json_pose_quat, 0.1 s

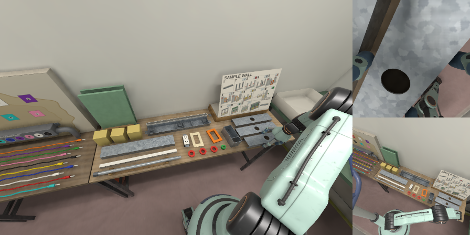R 324 -491 24, 16 6 -99, -99 1 -16, 96, tips 0 -56 147, 48 28 147, -48 28 147. Base. Head -12 50. Camera 45 194 759, 63 -13 -77, -21 -98 0
{"arm": {"position": [0.324, -0.491, 0.024], "rotation": [0.079, -0.704, 0.705, -0.034], "gripper": 0.096, "thumb": [0.000, -0.056, 0.147], "index": [0.048, 0.028, 0.147], "middle": [-0.048, 0.028, 0.147]}, "base": [0.000, 0.000, 0.000], "head": [-0.208, 0.874]}

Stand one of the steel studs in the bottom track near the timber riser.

{"arm": {"position": [0.324, -0.491, 0.021], "rotation": [0.078, -0.701, 0.708, -0.034], "gripper": 0.080, "index": [0.038, 0.022, 0.147], "middle": [-0.038, 0.022, 0.147]}}
